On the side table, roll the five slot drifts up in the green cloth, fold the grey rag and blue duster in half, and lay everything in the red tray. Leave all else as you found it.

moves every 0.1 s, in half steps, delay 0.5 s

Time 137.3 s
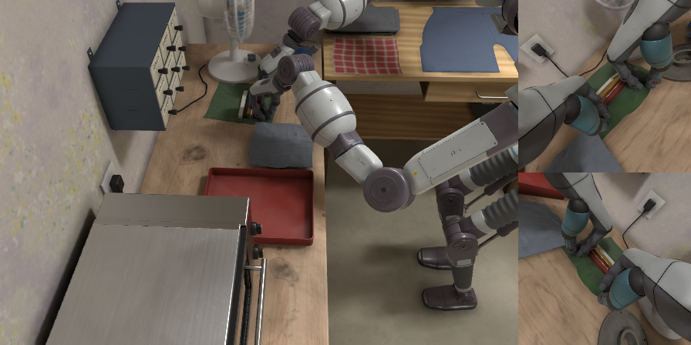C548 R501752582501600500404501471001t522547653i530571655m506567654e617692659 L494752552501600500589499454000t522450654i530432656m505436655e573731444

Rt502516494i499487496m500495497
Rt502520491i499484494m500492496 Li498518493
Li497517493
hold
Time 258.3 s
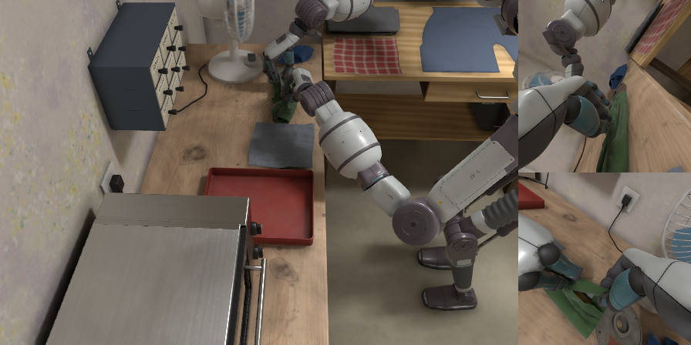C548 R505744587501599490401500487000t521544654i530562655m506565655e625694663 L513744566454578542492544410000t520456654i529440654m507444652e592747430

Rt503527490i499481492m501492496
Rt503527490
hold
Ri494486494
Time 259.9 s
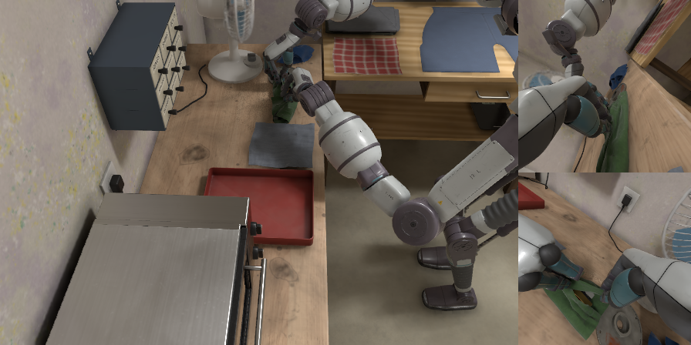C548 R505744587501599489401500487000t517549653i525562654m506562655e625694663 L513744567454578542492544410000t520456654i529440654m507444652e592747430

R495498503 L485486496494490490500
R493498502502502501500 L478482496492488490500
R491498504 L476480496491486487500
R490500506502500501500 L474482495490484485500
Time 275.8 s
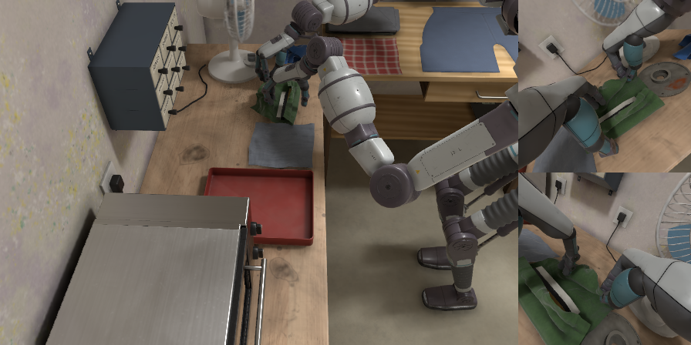C548 R496747590484596478405479478000t517549653i526561654m506562655e629696664 L513747561500600503597501474090t521497653i530387655m506387654e582741456

hold
L500500500
hold
Lt500498500i500501500m500502500
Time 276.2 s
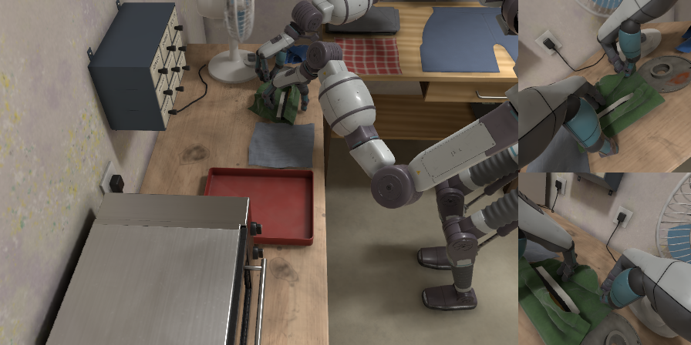C548 R495747590484596478405479478000t517549653i526561654m506562655e629696664 L512752561499600501597501475090t521497653i530387655m506387654e582742455

Lt500494500i500505500m500505500
L502500501t500491500i500508500m500508500
L504500499t500489500i500510500m500510500
L504500499t500489500i500510500m500511500
L504500499t500490500i500511500m500511500
L504500499t500491500i500501500m500510500
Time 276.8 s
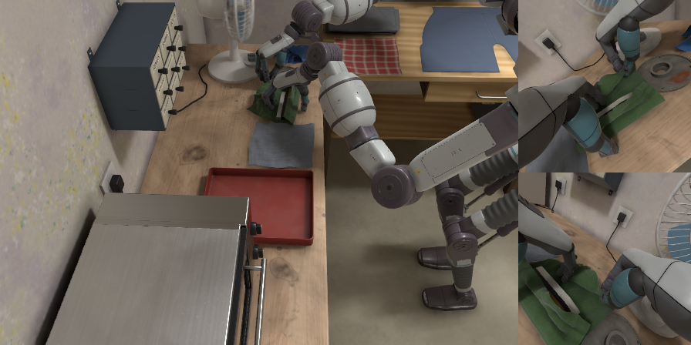C548 R496747590484596478405479478000t517549653i526561654m506562655e629696664 L512752561499600501597501475088t521496653i530388655m506388654e583742455

L504500499t500498500i500497500m500505500
L504500499t500498500i500496500m500501500
L504500499502498499500t500497500
L504500499
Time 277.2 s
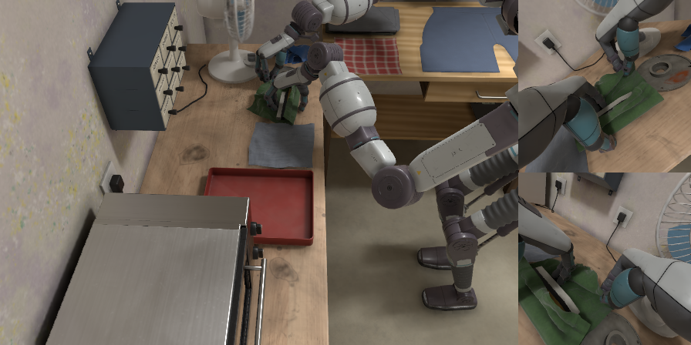C548 R496747590484596478405479478000t517549653i526561654m506562655e629696664 L513752561499600501597501475064t521484653i530399655m506400655e583742455

L504498499500500500500i500503500m500503500
L504500499t501493499i500507499m500505499
L504500499t501489498i500509499m500507498
Lt501489498i500507499m500507498
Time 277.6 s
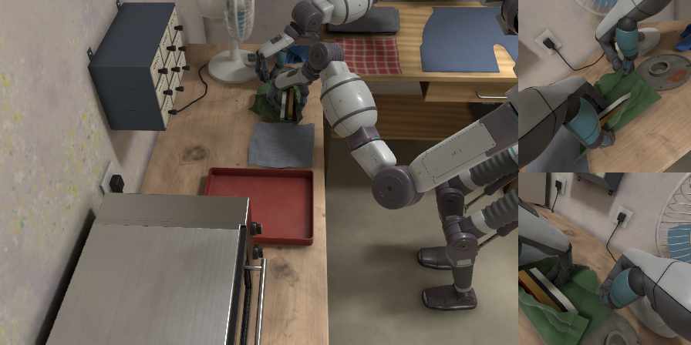C548 R495747590484596478405479478000t517549653i526561654m506562655e629696664 L514752561499600501597501476056t521479653i530399655m506406655e583743455

Li500507500m500507499
hold
Lt500490499
Lt500489498i500507499m500507498
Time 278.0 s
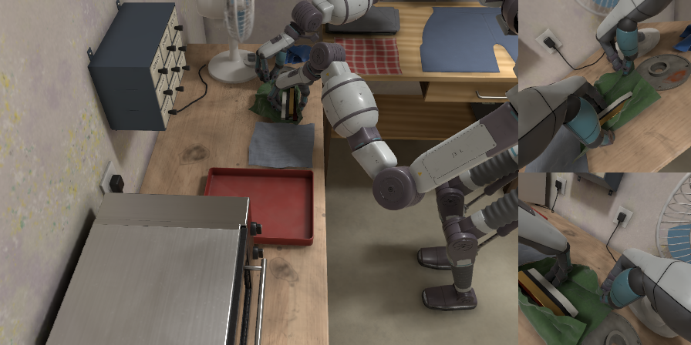C548 R495747590484596478405479478000t517549653i526561654m506562655e629696664 L515752561500600502597501476052t521476653i530402654m506406655e584743455

Li500507499
Lm500507498
hold
Lm501507499
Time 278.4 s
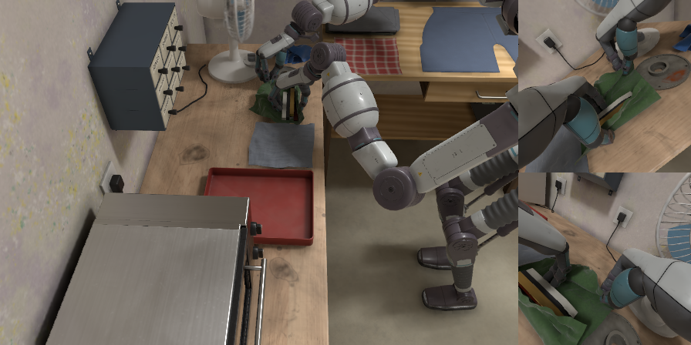C548 R496747590484596478405479478000t517549653i526561654m506562655e629696664 L515752561500600502597501476050t522475653i530403655m505407655e584743455

hold
hold
L498494501503502505500t500490499i500505500m500506499
L495488503506504508500t500497500i500502500m500501499
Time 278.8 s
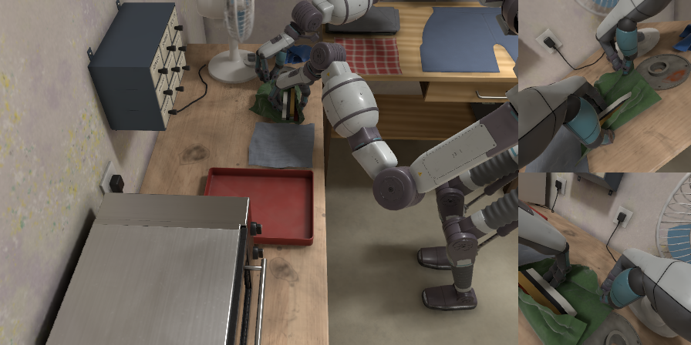C548 R496747590484596478405479478000t517549653i526561654m506562655e629696664 L515752561500600502597501476049t522475653i530404655m505408655e584743455

L498488501508506508500t500505500i500497500m500494499
L498492499508506508500t500510500i500495500m500491500
L498488499511508511500
L496484501513512514500i500498500
L496482499515514512500
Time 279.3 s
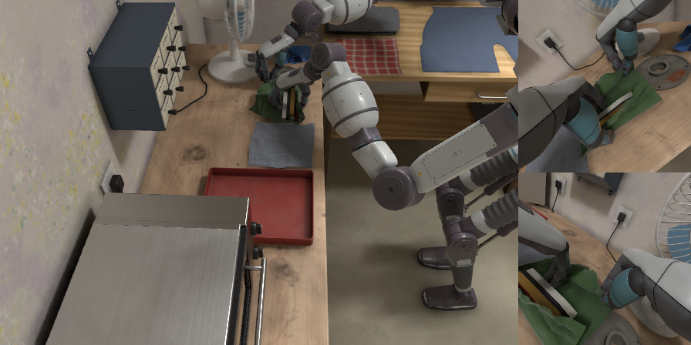C548 R495747590484596478405479478000t517549653i526561654m506562655e629696664 L515751561498600503597503475047t522474653i530406655m506409655e584743454

L496484499515514512500
L494488500515516512500
L489490501515518512500
L487490501516518511500e505500458
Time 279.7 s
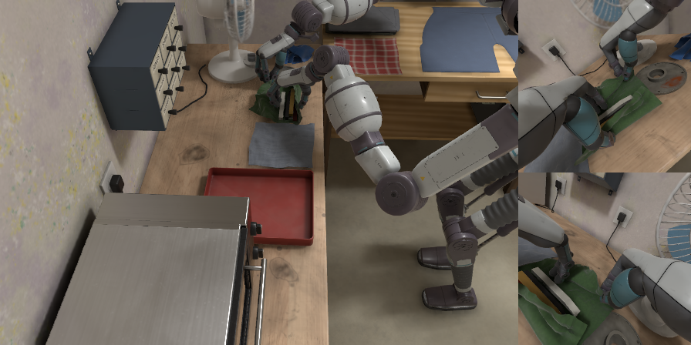C548 R495747590484596478405479478000t517549653i526561654m506562655e629696664 L514748562491599510595512471061t522482653i530402655m506401655e586745449

L488492499516518511500
L488494499516518509500
L487496501514516508500
L487498501513514506500
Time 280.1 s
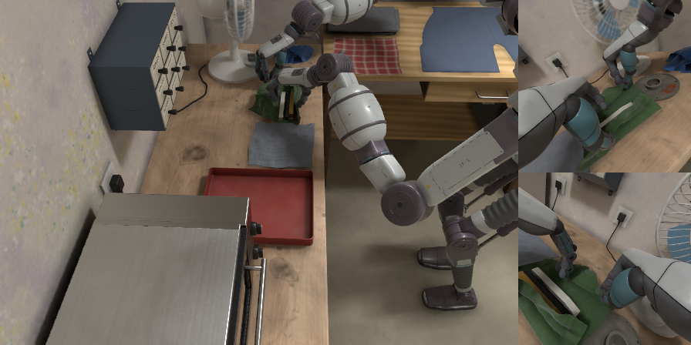C548 R496747590484596478405479478000t517549653i526561654m506562655e629696664 L512745562483596522589524462062t522483653i530401655m506401655e589746441

L488500499511514505500
L492500498509508505500
hold
hold
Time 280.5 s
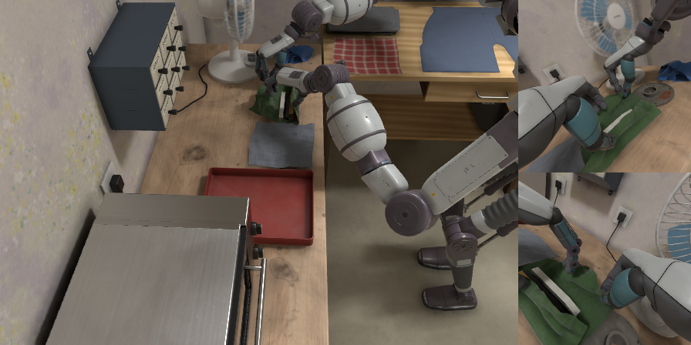C548 R495747590484596478405479478000t517549653i526561654m506562655e629696664 L509743563480592535582535454062t522483653i530401655m506401655e589746434

hold
hold
hold
L499502502t499501501
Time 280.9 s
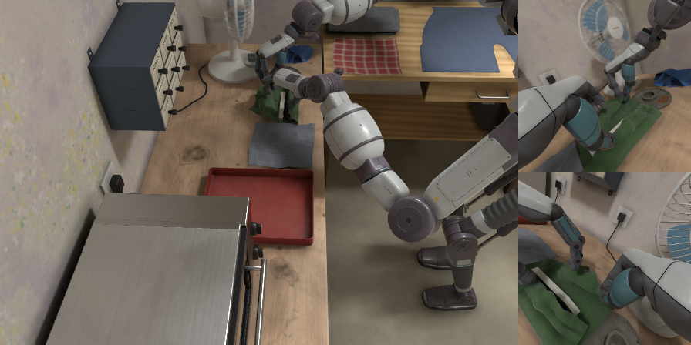C548 R495747590484596478405479478000t517549653i526561654m506562655e629696664 L507742563480588542577541450062t522483653i530401655m506401655e590745430

hold
hold
Lt500502500
hold
hold
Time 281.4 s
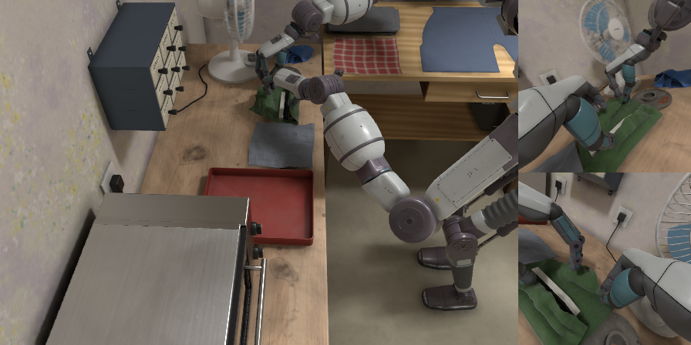C548 R496747590484596478405479478000t517549653i526561654m506562655e629696664 L508742563480588542577541451062t521483653i530401655m506401655e590745430

R500498500 L502502499t500497500i500504500m500504500
R502496501 L505502497t500495500i500505500m500505500
R502492501502502501500 L507502498i500505500m500505500
R502488499 L505502497t500496500i500505500m500505500
R505484497 L505502497t500496500i500505500m500505500
R505484497 L505502495t500496500i500505500m500505500
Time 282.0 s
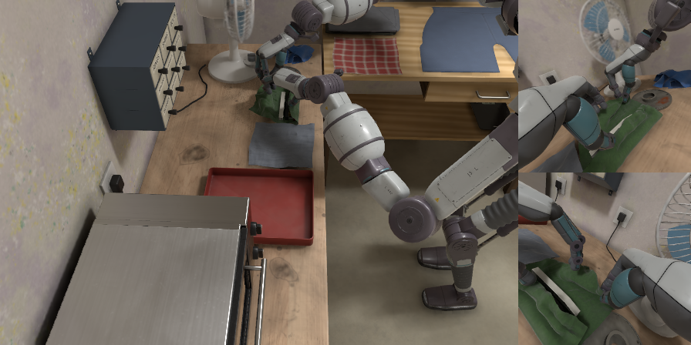C548 R496747590484596478405479478000t517549653i526561654m506562655e629696664 L508742563480588542577541451061t521482653i530402655m506402655e590745430

R507480498502502501500 L505502497t500496500i500505500m500505500
R507478498 L505502497t500495500i500505500m500505500
R509476496 L505502497t500495500i500505500m500505500
R511478497502502501500 L505504497t500495500i500505500m500505500
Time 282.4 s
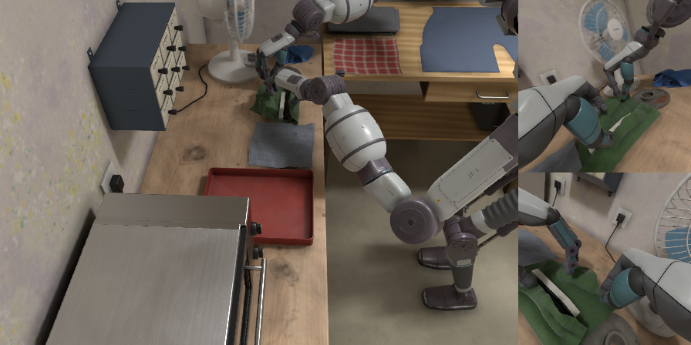C548 R496744589484596479405479479000t517549653i526561654m506562655e630695664 L509743562480588542577541451048t521477653i530409655m506409655e591746430

R513480497 L505504497t500495500i500505500m500505500
R516482496500502500500 L505504497t500495500i500505500m500505500
R518484496501502498500e510484509 L505502497t500495500i500505500m500505500
R519484497 L505502497t500495500i500505500m500505500
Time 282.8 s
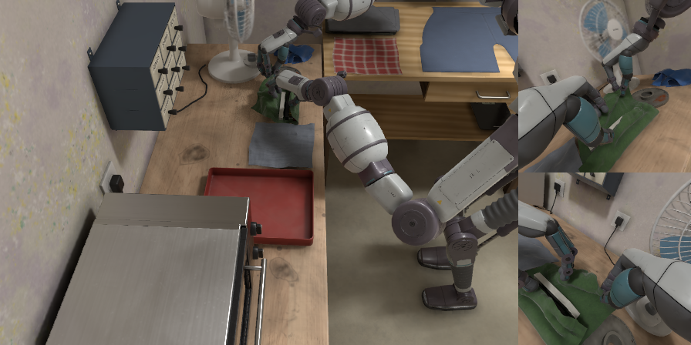C548 R498740589483597480404479479000t517549653i526561654m506562655e630694665 L510743562480588542577541451036t521471654i530415655m506415655e592746429

R519484497502502501500 L505502495t500495500i500505500m500505500
R522488496 L505504495t500495500i500506500m500505500
R522488496500502500500 L505502497t500495500i500506500m500505500
R521490498500502500500 L505502497t500495500i500506500m500505500
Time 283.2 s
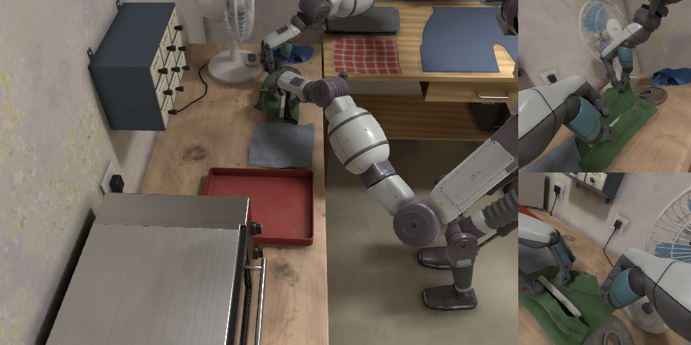C548 R501736588483597481404479481000t517549653i526561654m506561655e632692667 L511744561480588542577541451024t522466654i530421655m506421655e593747428

R524494496502504501500 L505504497t500494500i500506500m500505500
R524498496 L505504497t499494500i500506500m500505500
R526502497500502500500 L505502497t499494500i500506500m500505500
R525504499500502500500 L505502497t500494500i500506499m500506500
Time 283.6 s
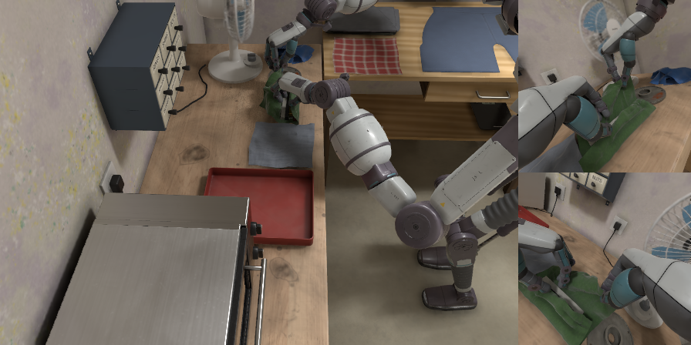C548 R506733587482597482404479482000t517549653i526561654m506561655e635690668 L512744560480588542577541451012t522459654i530428655m506427655e594747427

R523504498500504500500 Lt500494500m500506500
R524504496 L502502499t500493500
R524508496501504498500 Lt501493498i500506498m500501499
R523510498 Lt501488496i499510497m500503498
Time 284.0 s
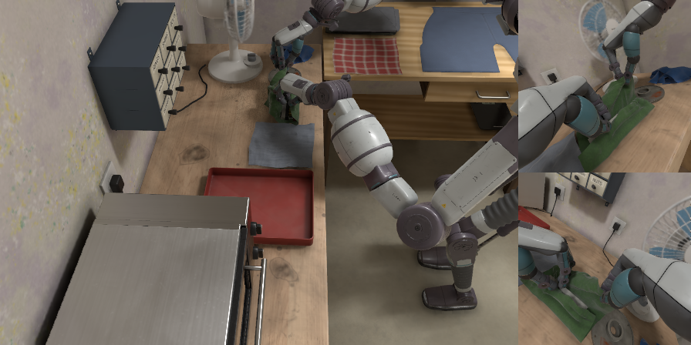C548 R511732587482597483403479484000t517549653i526561654m506561655e638689670 L513745560480588542577541451000t521453654i530435655m506434655e595748426

R521510498500502500500 Lt502484494i499512495m500505497
R521512499500502500500 Li499512496
R519516497498502499500 Lt502485495
R517518498500504500500
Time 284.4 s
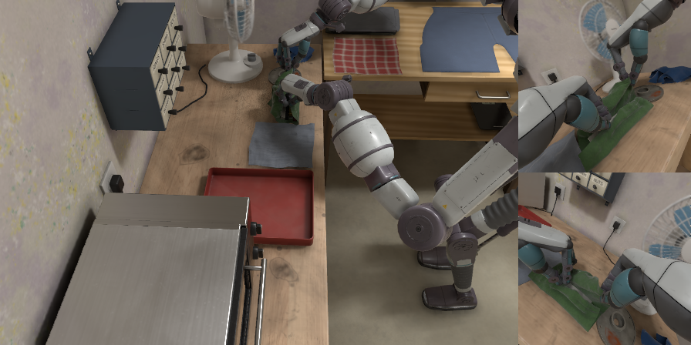C548 R516734586481597484403479487000t517549653i526561654m506561655e642688671 L514745559480588542577541451000t521449655i530436655m506438655e595748426

R517520498
R516518500500502500500
R515516500500502500500
R511514499
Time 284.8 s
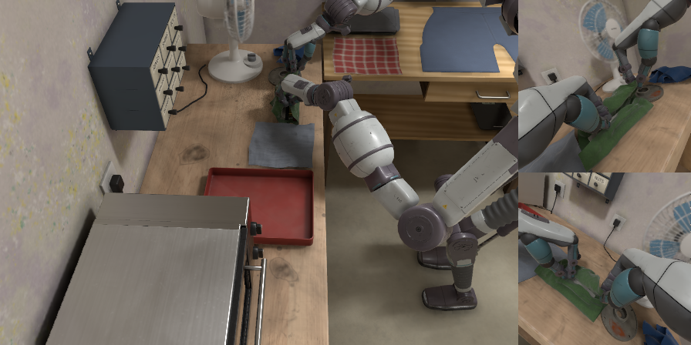C548 R520736586481597484403479488000t517549653i526561654m506561655e644688672 L514745559480588542577541451000t521448654i530436655m505440654e595748426

R507512498500502500500
R504508499
R504504499
hold
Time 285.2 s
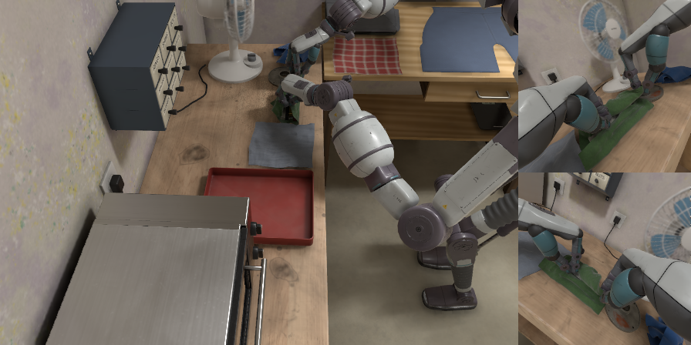C548 R523740586481597485403479491000t517549653i526562654m506561655e647688672 L514745559480588542577541451000t520448654i530436655m505440654e595748426

hold
hold
hold
hold
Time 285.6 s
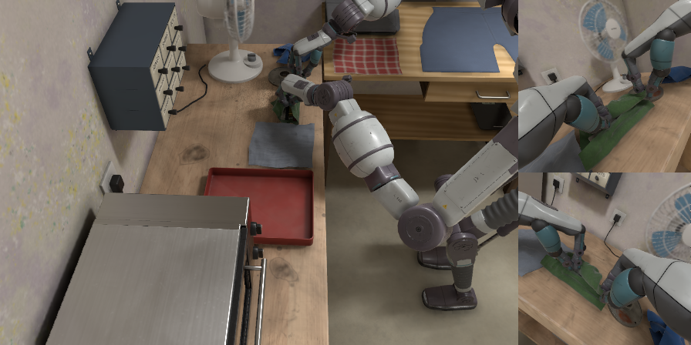C548 R525742585481597485403479492000t517549653i526562654m506561655e648689672 L514745559480588542577541451000t520448654i530436655m505440654e595748426

hold
L501498498
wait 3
R499502502
R501504502 L498500499
R503506503 L497502497
R503508503501502498500 L497502495498502499500
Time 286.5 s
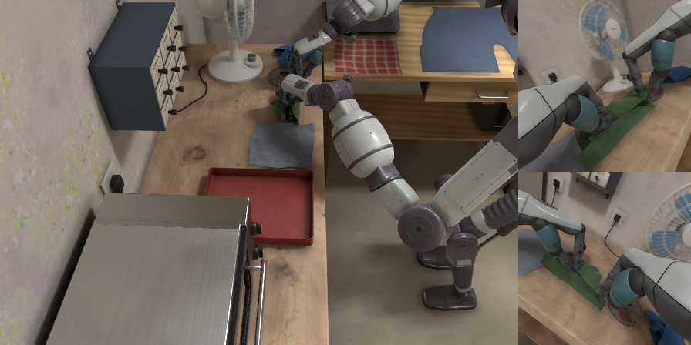C548 R525742585481597485403479492000t517549653i526562654m506561655e648689672 L514745559480588542577541451000t520448654i530436655m505440654e595748426

R505508504e499494502 L498502493
R505510504499502498500 L495500495
R503510505 L495500495
R503510505 L495500495
R503510505501502498500 L496502493
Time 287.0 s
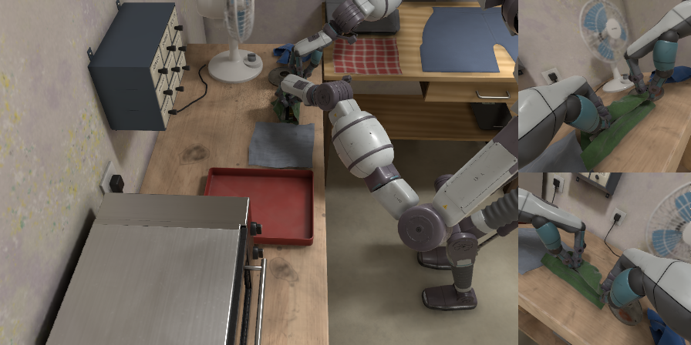C548 R525743586481597485402480492000t517549653i526562654m506561655e649689672 L513745558480589542577541450000t520448654i530436655m505440654e595747425

R503510505 L496502493
R501512504501502498500 L496500493
R500512506 L495500495
R500510506 L495502495
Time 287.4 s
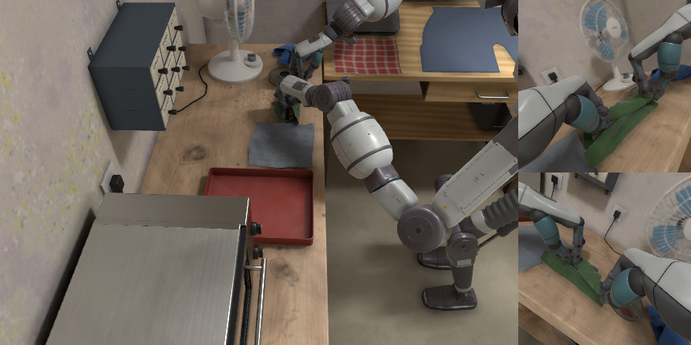C548 R526745587482597484402481493000t517549653i526562654m506561655e649688673 L513746557480589542576541450000t520448654i530436655m505440654e595747424

R501506504501500498500 L497502495
R501504502
hold
hold
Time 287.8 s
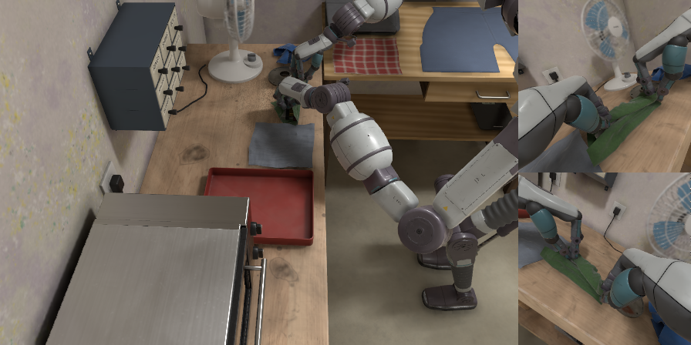C548 R526748588483597485402482495000t517549653i526562654m506561655e649689673 L512746556480589542576541450000t520448654i530436655m505440654e594746423

hold
hold
hold
hold
hold
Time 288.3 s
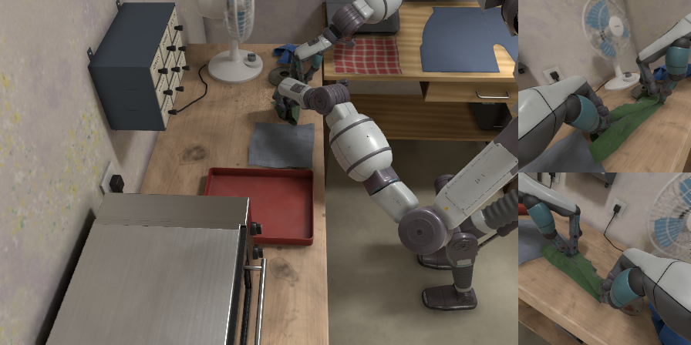C548 R526749588484598485402483495000t517549653i526562654m506561655e649689673 L511746555480589542576541450000t520448654i530436655m505440654e595746422

hold
L496494501497500497500t502488496i499509497m501501499
L492488500495498496500t501502499i500492502m500490501
L485480500493498494500t502516500i500478501m500477503e467476508
L481480501490498491500t501529500i501475500m499465503
L472474503485498488500t500529500i500477499m500476499
L469478506481496485500t499518499i500484498m501487497
L464480509480496482500m501496498
L462486510479494480500
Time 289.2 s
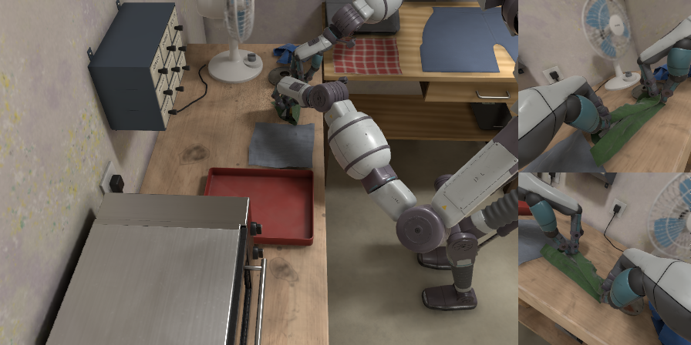C548 R526749588484598485402483495000t517549653i526562654m506561655e649689673 L510744555482590539577538449000t521450653i530433656m506434654e591744424

L459486512479494480500
L459488512479494480500
R500500500 L464488511480496482500
L471490509483496485500
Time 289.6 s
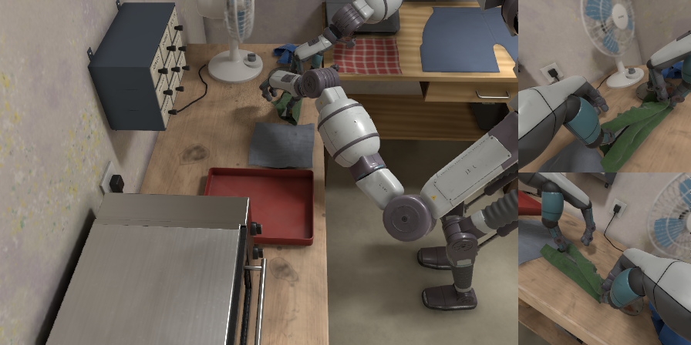C548 R526749588484598485402483495000t517549653i526562654m506561655e649689673 L505740556490595529582525448053t521479653i530406655m506405654e580735430

L478492506489498489500
L484494504491498494500
L491496502495498496500
hold
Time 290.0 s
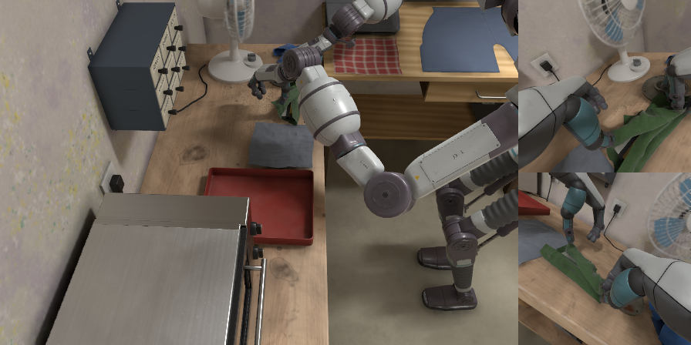C548 R526749588484598485402483495000t517549653i526562654m506561655e649689673 L498738557502599516585506448057t521480653i530404655m506404654e571728439

hold
L502504499499500498500
L504506499497498495500
L506510502494496492500
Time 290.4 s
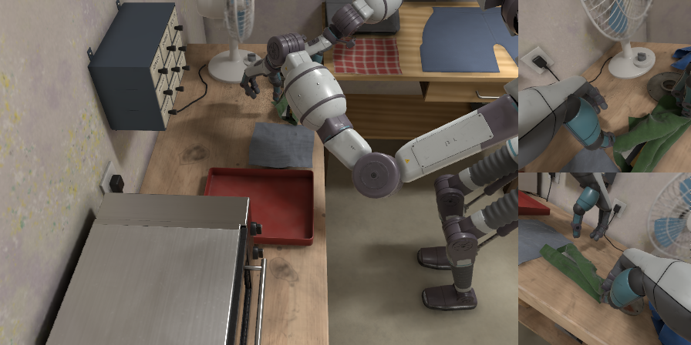C548 R526749588484598485402483495000t517549653i526562654m506561655e649689673 L493737559511599505586493450057t521480653i530404655m506404654e564720448

L508512502491496489500
L512516503487494486500
L514518504486494484500
L514520502486492484500
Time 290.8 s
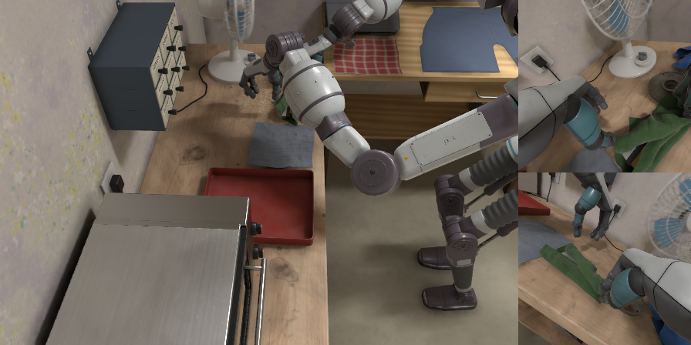C548 R526749588484598485402483495000t517549653i526562654m506561655e649689673 L494737558513599505586491450057t521480653i530404655m506404654e564720449

L512518501486492482500
L514518502486492482500e488480528
L512518501486492482500e485472519
L512516501487494486500e484470514
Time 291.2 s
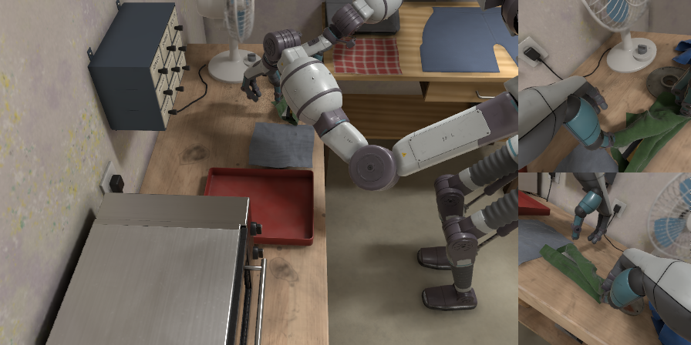C548 R526749588484598485402483495000t517549653i526562654m506561655e649689673 L496740559521598498587480455057t521480653i530404655m506404654e563718454

L510514501489496487500e486474513
L506510500492496490500e490478508
L504510499494496492500e491482504
hold
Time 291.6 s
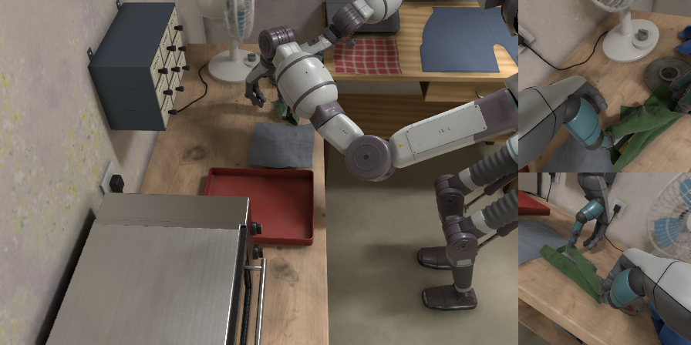C548 R526749588484598485402483495000t517549653i526562654m506561655e649689673 L499744558535593490586464463057t521480653i530404655m506404654e561714459

hold
hold
hold
L500502500
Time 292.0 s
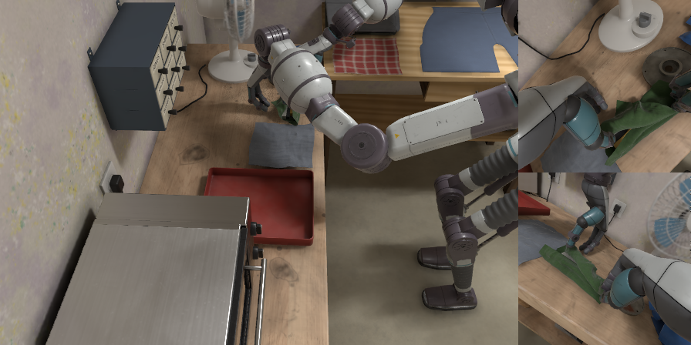C548 R526749588484598485402483495000t517549653i526562654m506561655e649689673 L502747558543589484583454469057t521480653i530404655m506404654e558709461

L500504500
L500506500
L500506500
L500504500
L500504500
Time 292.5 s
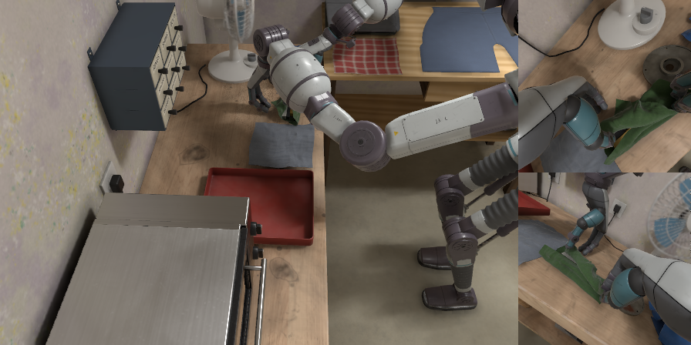C548 R526749588484598485402483495000t517549653i526562654m506561655e649689673 L502747558544588484583453470057t521480653i530404655m506404654e558709461

L500504500
L500506500
L500504500
L500504500
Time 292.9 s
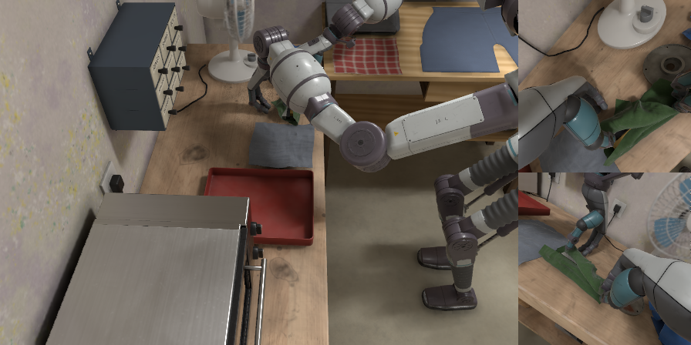C548 R526749588484598485402483495000t517549653i526562654m506561655e649689673 L502748558544588484583453470057t521480653i530404655m506404654e558709461

L500500500
Li499500500
hold
hold
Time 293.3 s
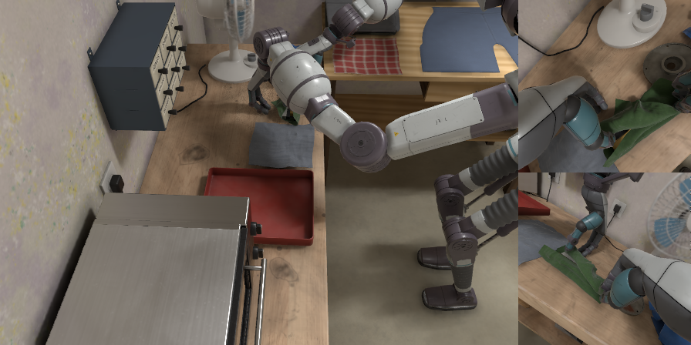C548 R526749588484598485402483495000t517549653i526562654m506561655e649689673 L502749558544589484583453469056t521480653i530404654m506404654e558709461

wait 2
L501500498
L503500497e498496491
L506500493500498500500e496492484
L506498491500496500500i501500500e495490482
L506500491500496500500e496494482
L508500492500496500500e496496484
L508500492500496500500e500498485
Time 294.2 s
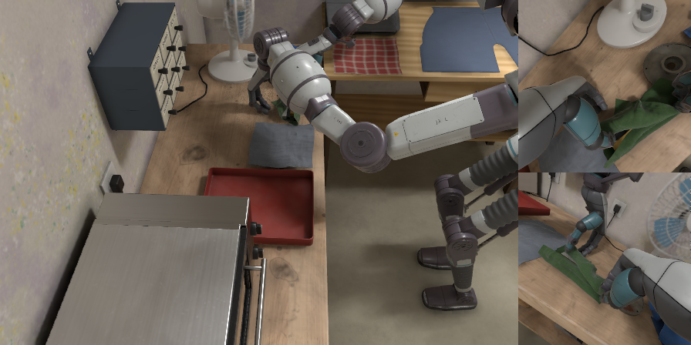C548 R526749588484598485402483495000t517549653i526562654m506561655e649689673 L502749558544588484583453470056t521480653i529404654m506404654e558709460

L508498492500496500500
L508498492
L510500492
L510500494e497498489
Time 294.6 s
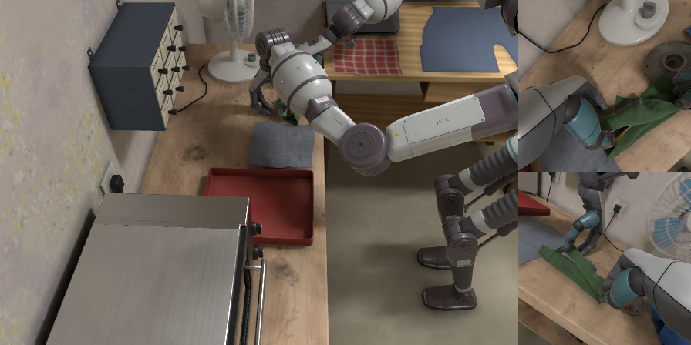C548 R526749588484598485402483495000t517549653i526562654m506561655e649689673 L504749556544589485584453472056t521480653i530404654m506404654e557708456

L510500494501498498500e495492486
L511500497e495490486
L511498497500500500500e497492489
L511500497e497494489
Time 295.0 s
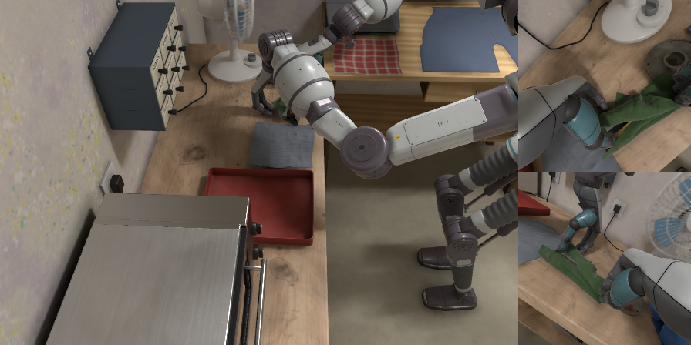C548 R526749588484598485402483495000t517549653i526562654m506561655e649689673 L506749555544589486585454473056t521480653i530404654m506404654e558708454

L511500497e498496491
L511500499e500500494
L511500499
L509500498
